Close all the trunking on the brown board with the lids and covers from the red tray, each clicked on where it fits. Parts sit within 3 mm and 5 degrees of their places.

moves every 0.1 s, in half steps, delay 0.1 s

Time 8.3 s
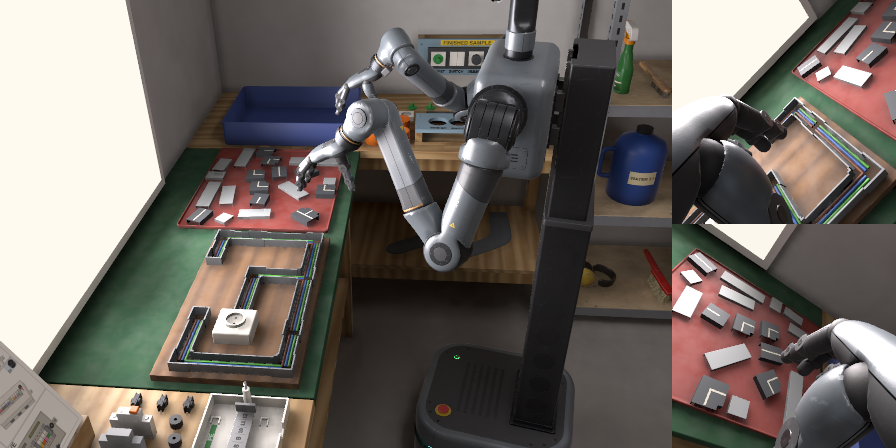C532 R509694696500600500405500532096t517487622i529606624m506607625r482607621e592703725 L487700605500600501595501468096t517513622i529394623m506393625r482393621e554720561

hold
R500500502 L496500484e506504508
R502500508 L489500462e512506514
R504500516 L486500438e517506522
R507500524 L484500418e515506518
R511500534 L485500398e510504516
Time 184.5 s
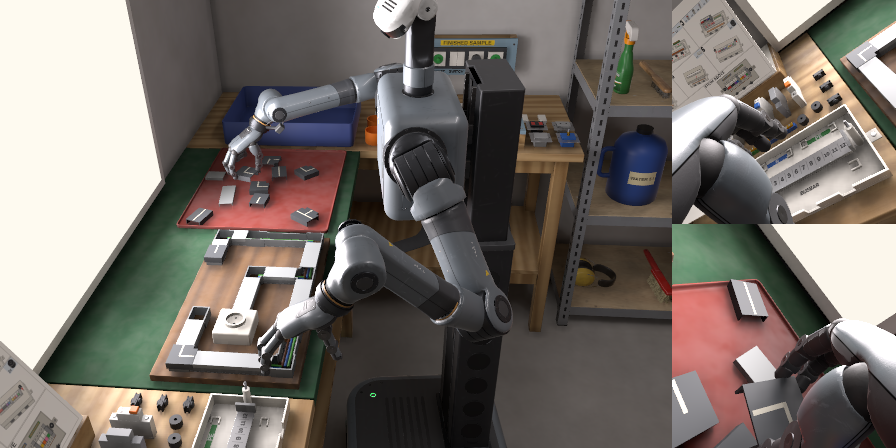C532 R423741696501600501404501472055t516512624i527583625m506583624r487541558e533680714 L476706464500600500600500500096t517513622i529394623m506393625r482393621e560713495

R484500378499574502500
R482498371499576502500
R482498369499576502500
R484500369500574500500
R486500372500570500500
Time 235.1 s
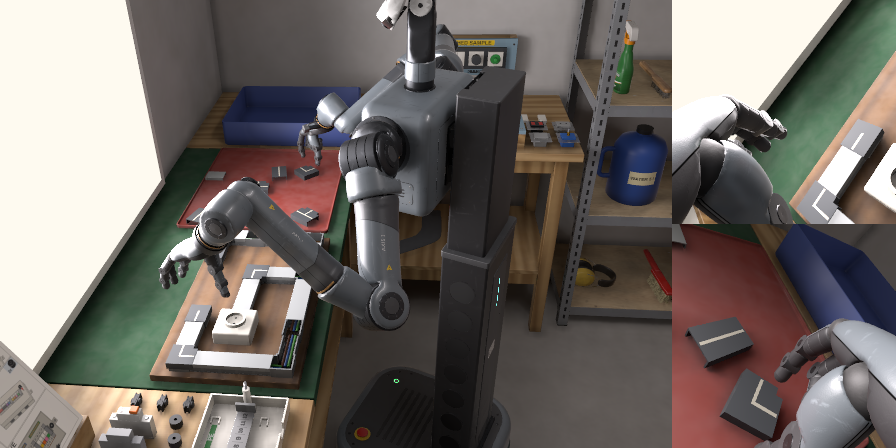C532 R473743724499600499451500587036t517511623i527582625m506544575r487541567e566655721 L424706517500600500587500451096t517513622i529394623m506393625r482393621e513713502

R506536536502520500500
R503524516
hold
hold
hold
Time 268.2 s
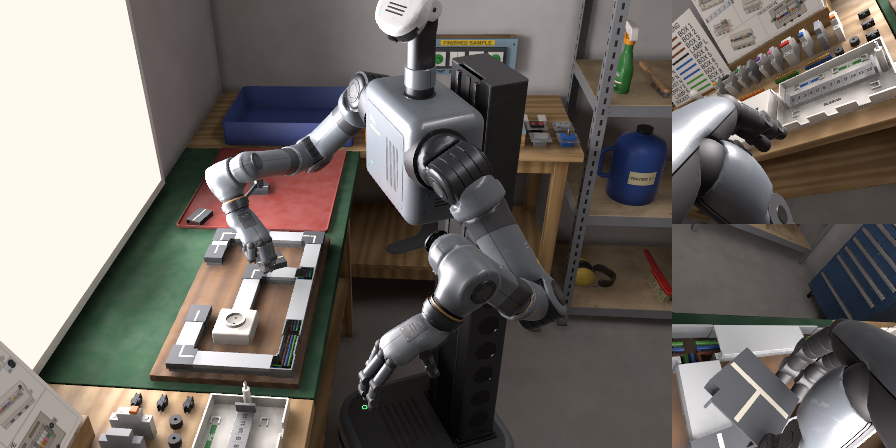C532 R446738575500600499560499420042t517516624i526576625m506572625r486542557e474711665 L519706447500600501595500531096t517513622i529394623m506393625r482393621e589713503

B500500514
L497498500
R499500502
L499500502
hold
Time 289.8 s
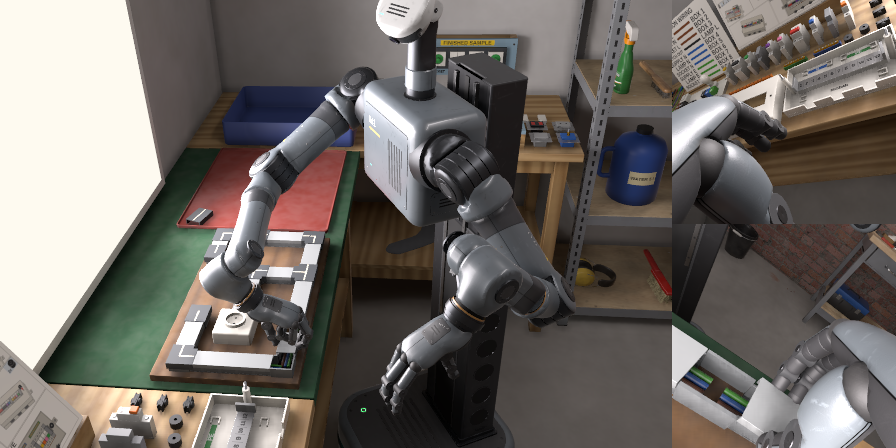C532 R465749520505600504599495488035t516519623i526570624m506570624r487542557e455691602 L525706446500600501593500536096t517513622i529394623m506393625r482393621e593713505

hold
hold
Rt504526494i499486497m500488497r500501499
R500500500t501509499i500495499m500496499r500500499
Rt500499500i500501500m500501500r500499500
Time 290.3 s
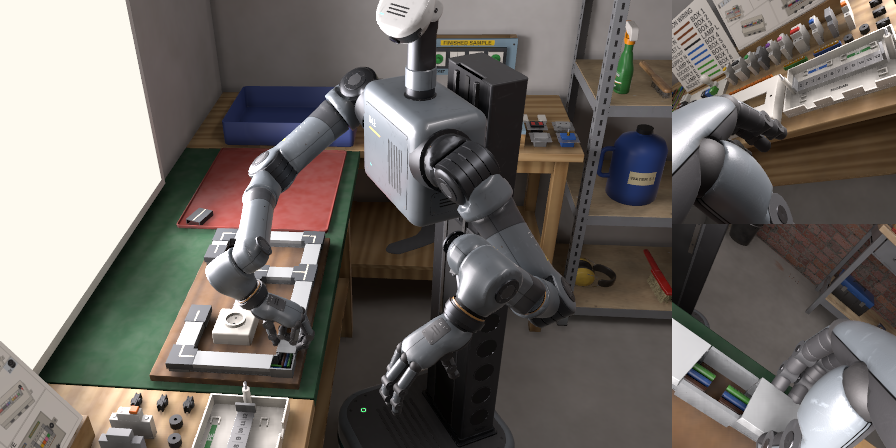C532 R465749520501600502599499488035t516519623i526570624m506570624r486542557e454692604 L525706446500600501593500536096t517513622i529394623m506393625r482393621e593713505

Rt500499500i500501500r500499501
Rt500499500i500502500m500502500
Rt500499500i500502500m500502500
Rt500496500i501506500m500506500r500500501
Rt500494500i501508500m500508500r500499505
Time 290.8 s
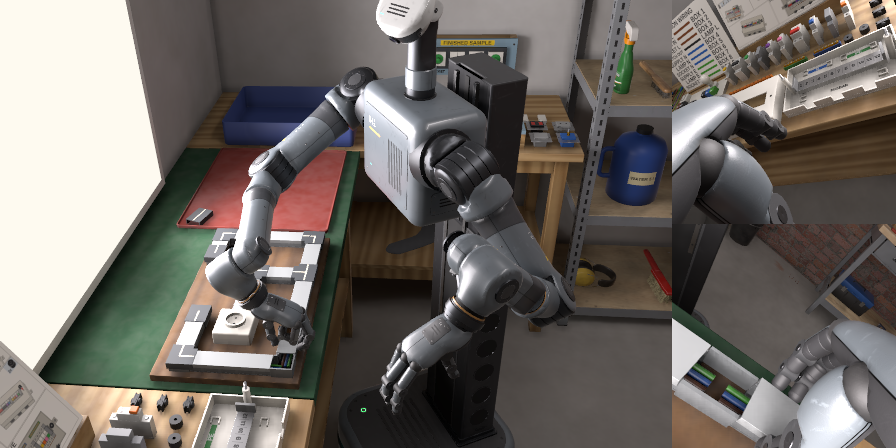C532 R465749520501600502599499488041t516516624i526573625m506573624r487542557e454692604 L525706446500600500593500536096t517513622i529394623m506393625r482393621e593713505

Rt500496500r500498506
Rt500499500r500499506
Rr500500505
R500494500
R500486500r500500502
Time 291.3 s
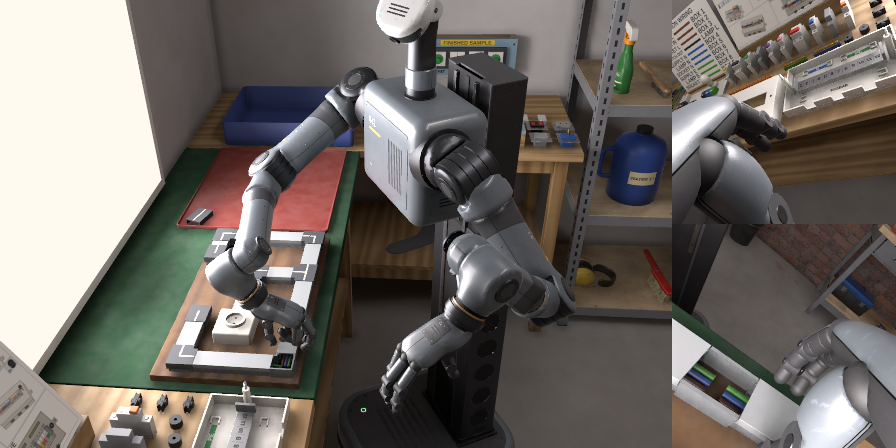C532 R465749520501600502599499488052t516512623i527581625m506581624r487540564e454692604 L525706446500600500593500536096t517513622i529394623m506393625r482393621e593713505

R500472500
R497466500500500503500
R485476503500500510500
R470490502499500514500
R462500503499500517500
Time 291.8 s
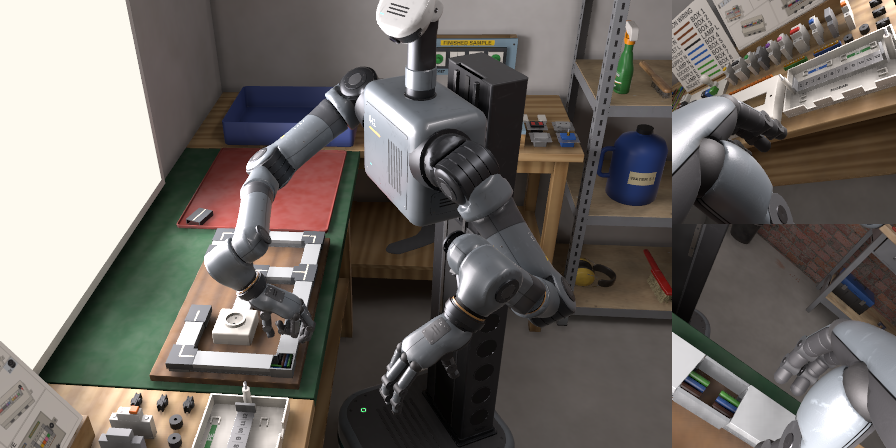C532 R463743520498600502599503488052t516512623i527581625m506581624r487540566e452689605 L525706446500600500593500536096t517513622i529394623m506393625r482393621e593713505

R465504503501500518500
R479512501500500513500
R493522499
R500530500
R502530501
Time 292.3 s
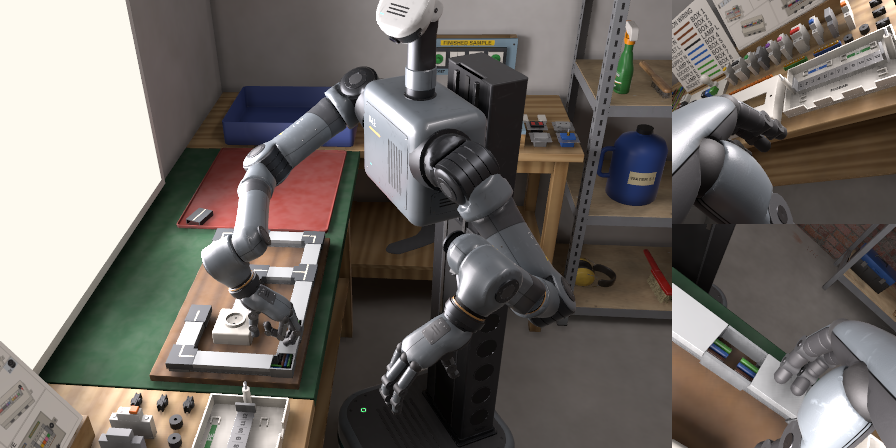C532 R456746521486599502598514488052t516512623i527581625m506581624r487540566e451688606 L525706446500600500593500536096t517513622i529394623m506393625r482393621e593713505

R499532502
R496534502i500503501m500502501
Ri500505501m500503501
Ri501506502m500505502
R493520502i501507502
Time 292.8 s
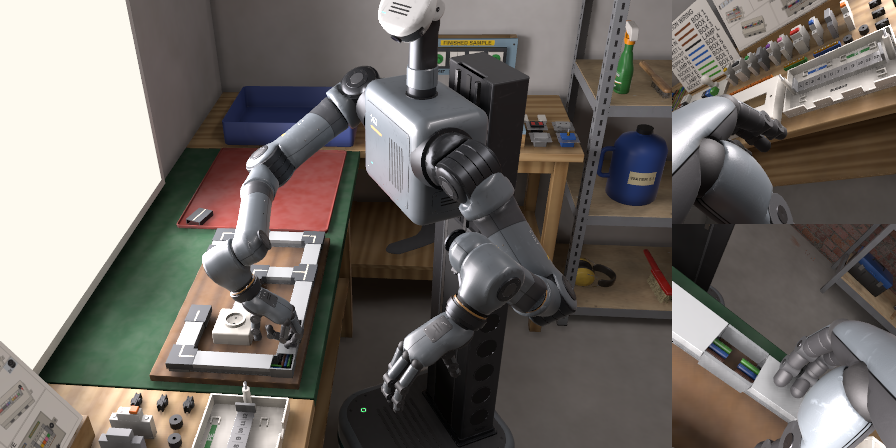C532 R457747521488599501599512489049t516512624i526577623m506578623r487540566e452689605 L526706447500600500593500536096t517513622i529394623m506393625r482393621e593713505

R493508502i501508502m500506502
R494496501i501508501m500506501
R499488502i501508501m500505501
R502486501
Ri500498500m500498500
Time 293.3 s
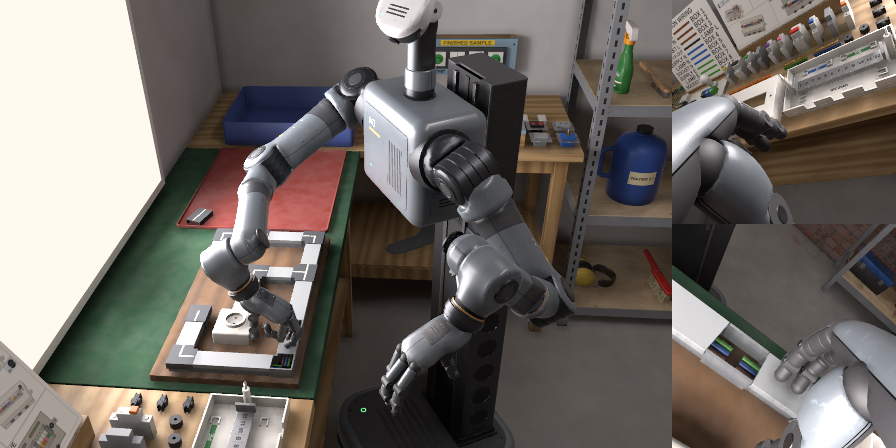C532 R456746521487599502598513488055t516512624i527583625m506583625r487540566e451688606 L525706446500600501593500536096t517513622i529394623m506393625r482393621e593713505

Ri500495499m500497499
Rm500497499
R499498502t500499500i500500499m500500499
R497484508500504500500m500501500
R491472521500512500500e484492530
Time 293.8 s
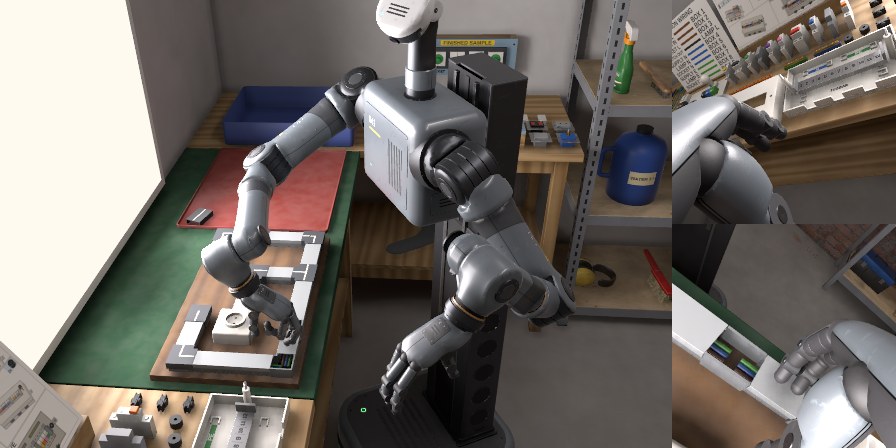C532 R456744521486599502598514488053t516512623i527581625m506582625r487540566e451688606 L525706446500600500593500536096t517513622i529394623m506393625r482393621e593713505

R476480550500528497500e477502568
R461494579500544497500
R451500599500560497500
R448500609498568496500
R448500609498572496500
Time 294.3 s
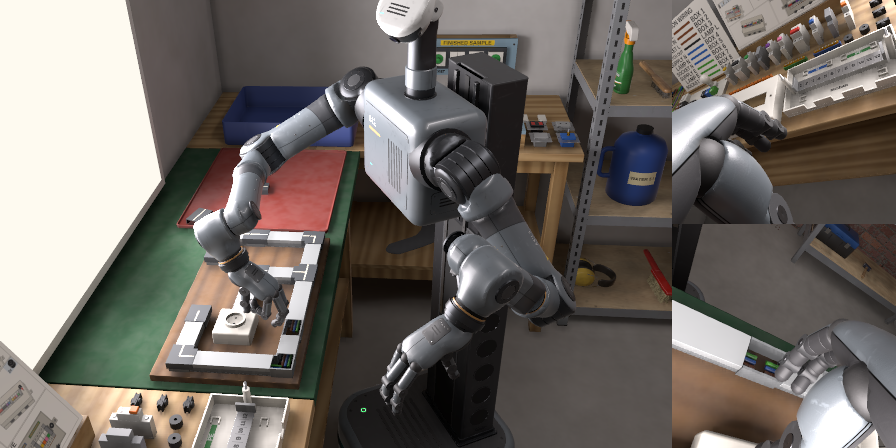C532 R449740537488599505590513458055t516511623i527583624m506583625r487540566e447690628 L525706446500600501593500536096t517513622i529394623m506393625r482393621e593713505

R450502606498574499500
R453502603498574499500
R452500600497572498500
R452500597497572498500
R455502597497572498500
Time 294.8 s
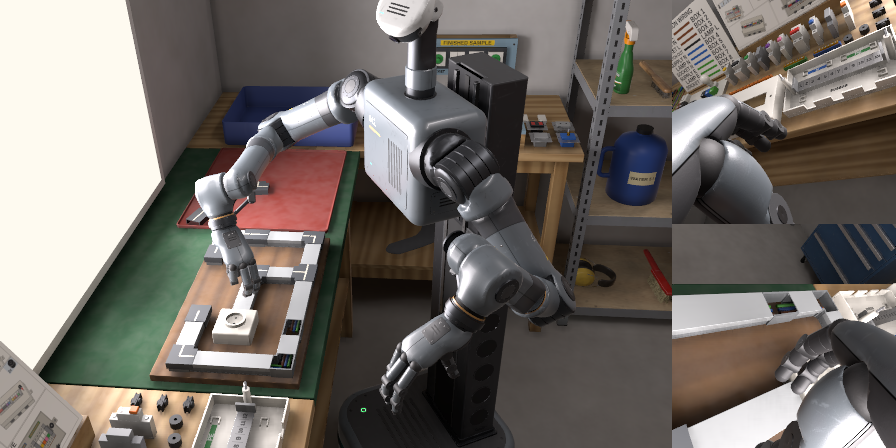C532 R436740565496600508542509410055t516511623i527583624m506583625r487540566e455691665 L525706446500600501593500536096t517513622i529394623m506393625r482393621e593713505

R455502597498574499500
R456500595497574500500
R457500594497572500500
R457502594497572500500
R454502594499574502500
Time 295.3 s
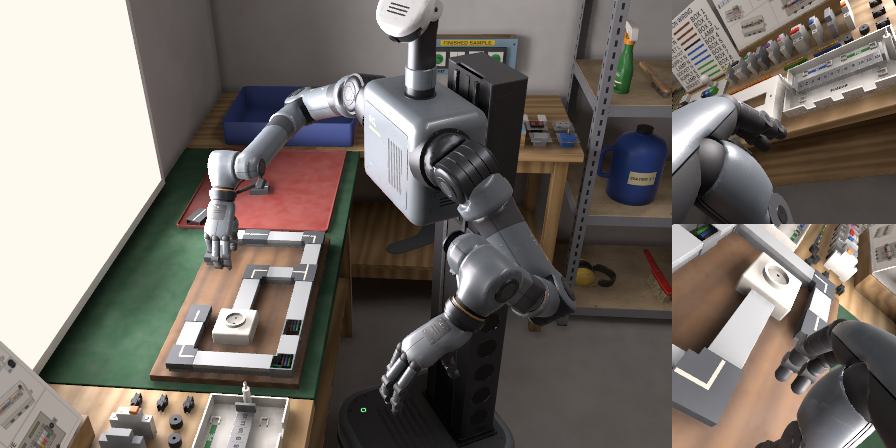C532 R424740592502600506474506404055t516511623i527583624m506583625r487540566e472684689 L525706446500600501593500536096t517513622i529394623m506393625r482393621e593713505

R456500595499574502500
R456500595498574503500
R455502597498574503500
R455502599499574502500
R453502603499574502500
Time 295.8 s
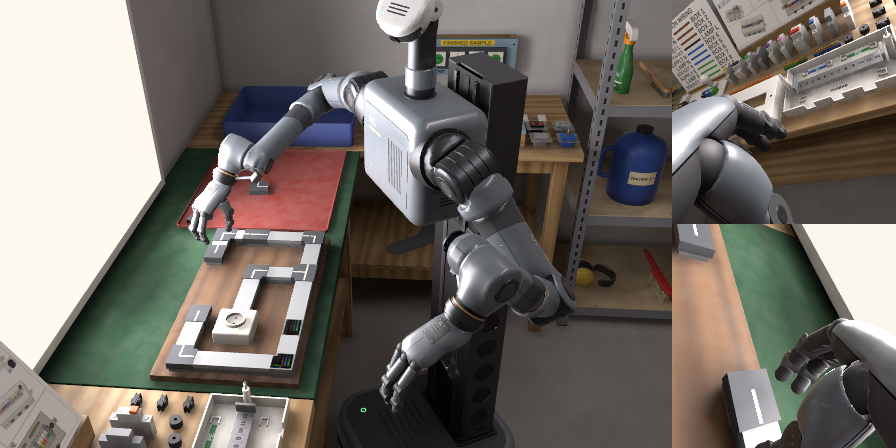C532 R412740617503600502419503442055t516511623i527583624m506583625r487540566e488680699 L525706446500600501593500536096t517513622i529394623m506393625r482393621e593713505

R451502604500574503500
R452504607500574503500
R450506609500572503500e511526493
R452512607500570503500e499524489
R458520592503560502500
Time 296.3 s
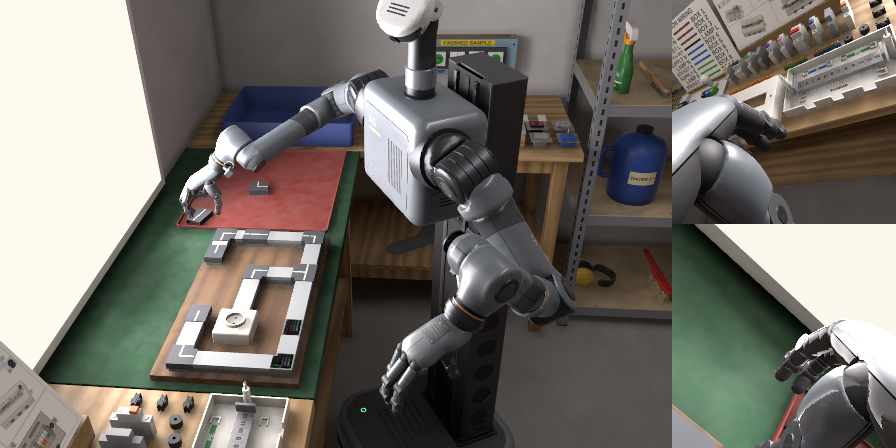C532 R399741646501600499400501506055t516511623i527583624m506583625r487540566e496686700 L525706446500600501593500536096t517513622i529394623m506393625r482393621e593713505

R466528572502546501500
R477536548502528501500
R487538530503514500500
R493524512
hold
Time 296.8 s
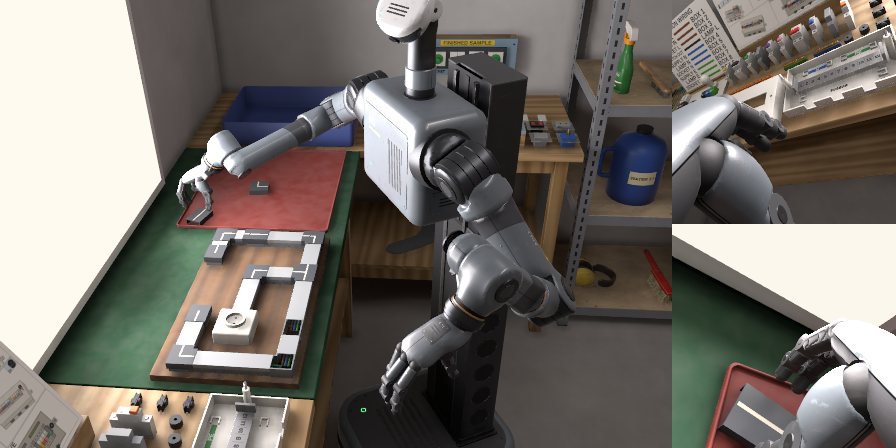C532 R391748664499600500409499542055t516511623i527583624m506583625r487540566e494693696 L525706446500600500593500536096t517513622i529394623m506393625r482393621e593713505

hold
hold
hold
hold
Re510524487
Re518552471
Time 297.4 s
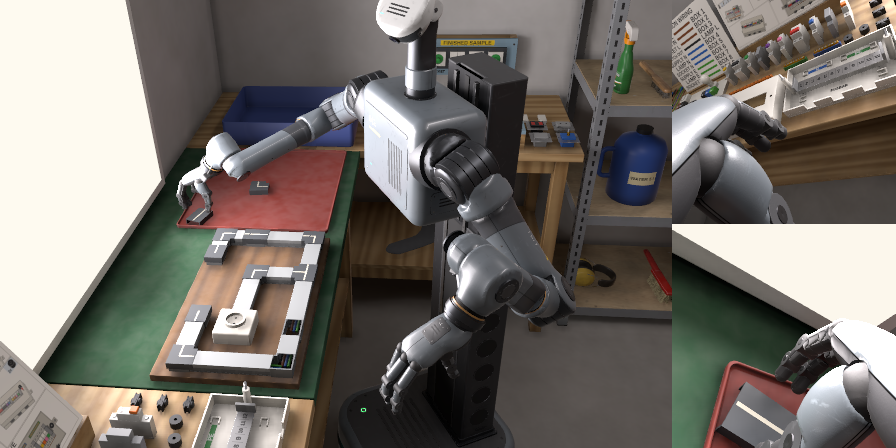C532 R391749664499600501409499542055t516511623i527583624m506583625r487540566e494693696 L525706446500600500593500536096t517513622i529394623m506393625r482393621e593713505

Re521562460
R502500501e517560455
R500500500500500500500e515558451
R500502500e514556447
Re510552445
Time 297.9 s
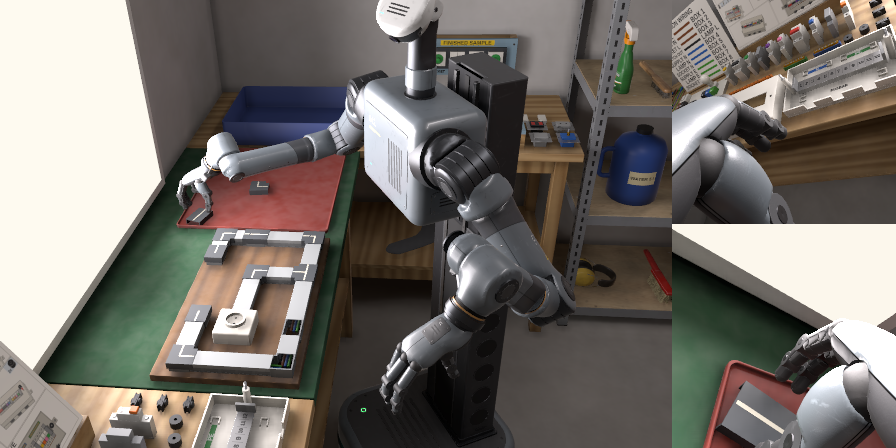C532 R391749664499600500409499542055t516511623i527583624m506583625r487540566e498708685 L525706446500600500593500536096t517513622i529394623m506393625r482393621e593713505

R502502501e507540452
Re503520474
hold
hold
R500518500
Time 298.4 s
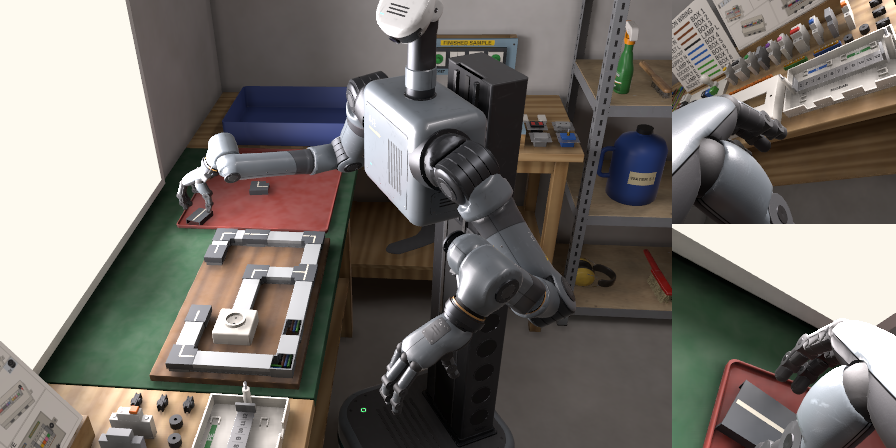C532 R391749664499600500409499542055t516511623i527583624m506583625r487540566e500716676 L525706446500600500593500536096t517513622i529394623m506393625r482393621e593713505

R498534499500500497500
R498534499
R500524500
R503514500
hold
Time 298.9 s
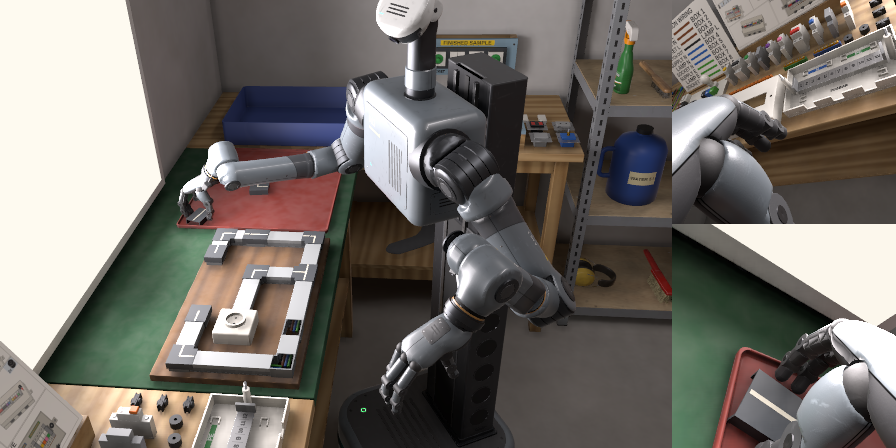C532 R391756664501600500409500542055t516511623i527583624m506583625r487540566e500717675 L525706446500600500593500536096t517513622i529394623m506393625r482393621e593713505

R500500500
hold
Rt500503500i500497500m500497500
Rt500505500i499495500m500495500
Ri499495500m500495500
Rt500504500i500495500m500495500
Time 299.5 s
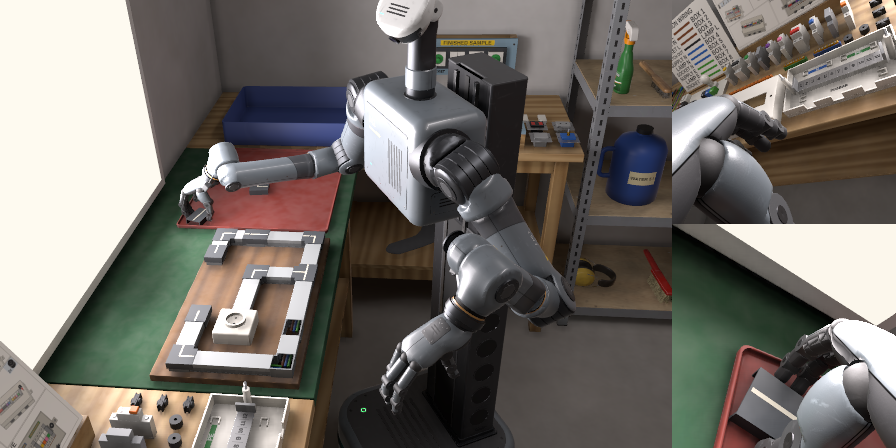C532 R391756664500600500409500542049t516514624i527580624m506579625r487540566e501717675 L525706446500600500593500536096t517513622i529394623m506393625r482393621e593713505

Rt500504500i500495500m500495500
Rt500499500m500498500
Rt501505499i500499500m500497499
Rt502519497i500493499m500492497r500500498
Rt503531493i499488498m500487496r500500497
Rt503534491i499484497m500484495
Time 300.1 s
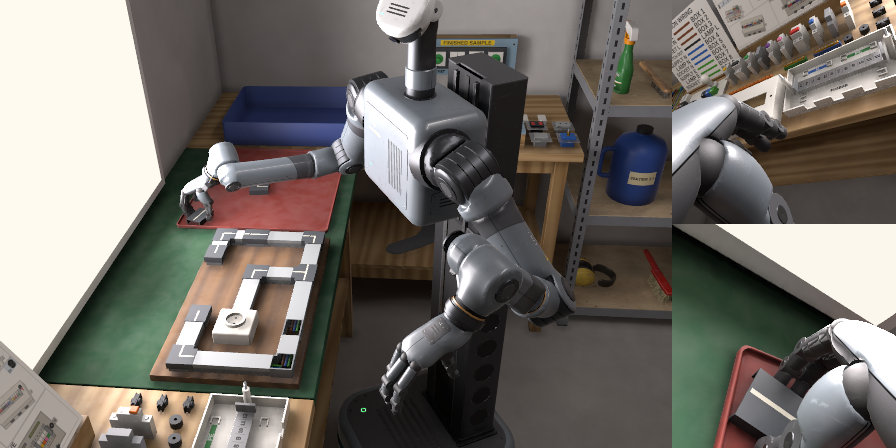C532 R391756664500600500409500542043t517516623i526576624m506576624r487540566e501717675 L525706446500600500593500536096t517513622i529394623m506393625r482393621e593713505

R500496500t503534491i499482497m500483495r500500497
R500476500t503533490r500500497
R502452494500494500500m500482495
R515438474500476500500t504534490i499483496r500500497
R531438451500456500500
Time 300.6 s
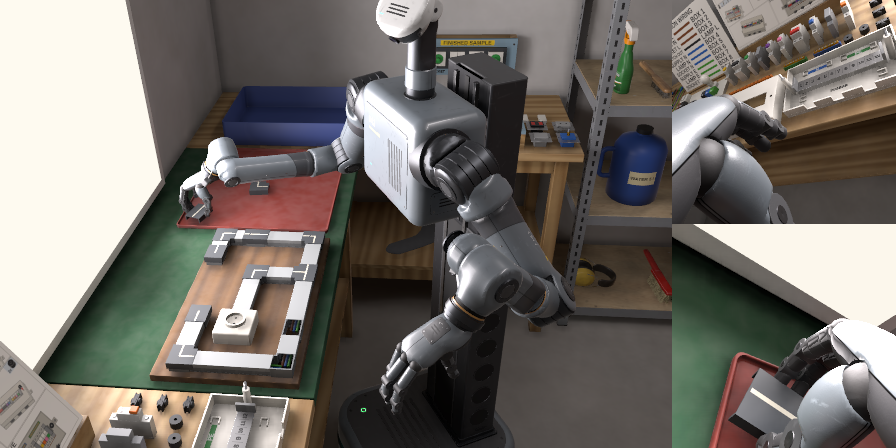C532 R391751663500600500408500540041t516518623i526575625m506575624r487540561e500717676 L525706446500600500593500536096t517513622i529394623m506393625r482393621e593713505

R548456423500440500500
R557474405500430500500r500501498e531476535
R559488399500426500500
R558496400500426500500
R555502404498426499500r500501499
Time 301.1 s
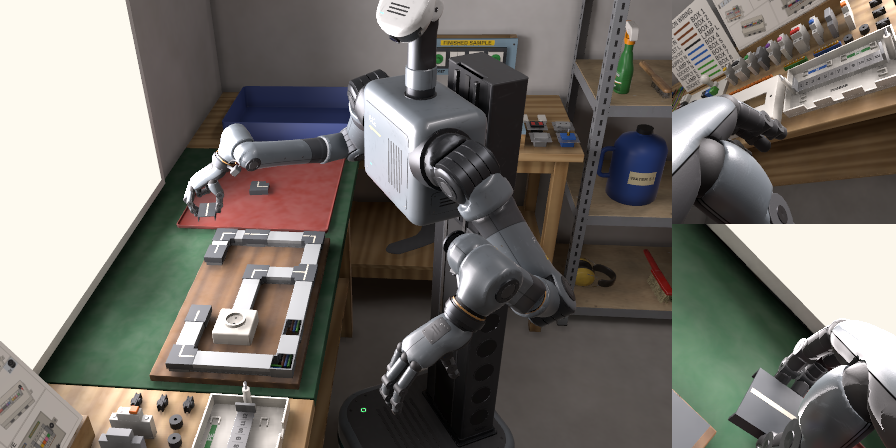C532 R403740642499600501401499486041t516518624i526575625m506575625r487541558e507711684 L525706446500600500593500536096t517513622i529394623m506393625r482393621e593712505

R553502407498424499500
R553502410498424499500
R553500410498426499500
R550500410498426499500
R549500411498426499500
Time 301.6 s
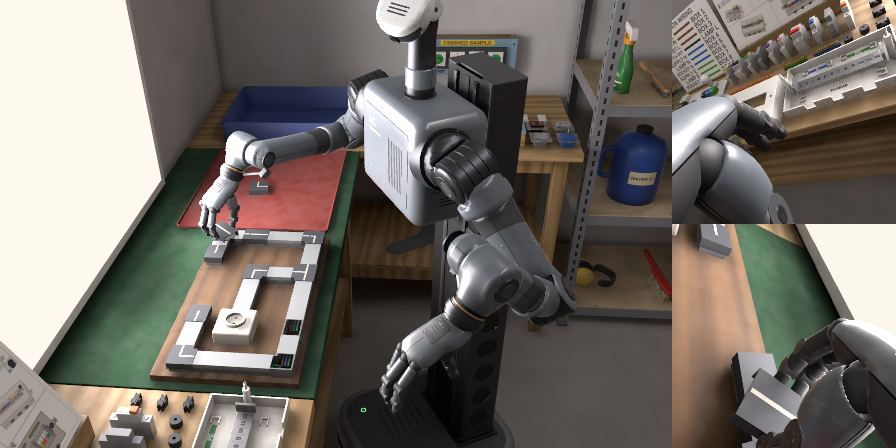C532 R418741617499600501433500426041t516518624i526575625m506575625r487542557e503704690 L525706446500600500593500536096t517513622i529394623m506393625r482393621e593713505

R549500411498426499500
R551500413500426497500e431498474
R551500413500426497500e427506460
R549500411498426499500e424508451
R550498410498426499500e424510438
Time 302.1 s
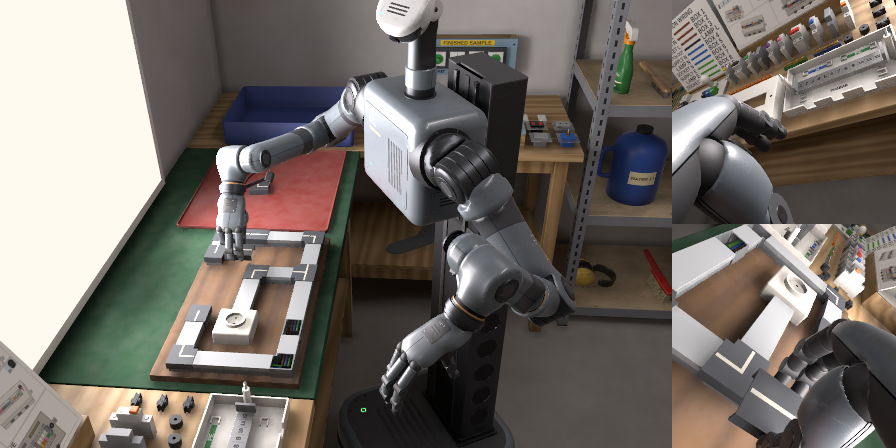C532 R431741596500600500489500401041t516518624i526575625m506575625r487542557e486702686 L525706446500600500593500536096t517513622i529394623m506393625r482393621e593713505

R550498410500426500500
R553498407500426500500
R554500405501426498500
R555500404501426498500
R558498403498428499500
